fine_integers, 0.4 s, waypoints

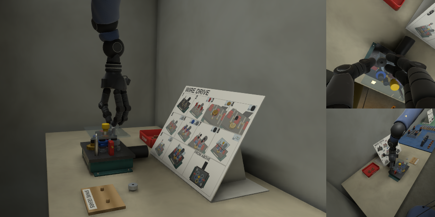R 615 -57 135, 0 -1 -100, 42 -91 0, 23, tips 0 -23 177, 15 22 178, -15 22 178. Camera 341 -1029 323, 44 89 -14, 90 -44 3
61486,-5689,13535,30621,6775,-96,2293,0,-2350,17650,1517,2196,17783,-1517,2191,17787

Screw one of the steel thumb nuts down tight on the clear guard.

61316,-5889,13520,25537,18199,-52,2259,0,-2314,17644,1517,2167,17776,-1517,2102,17784
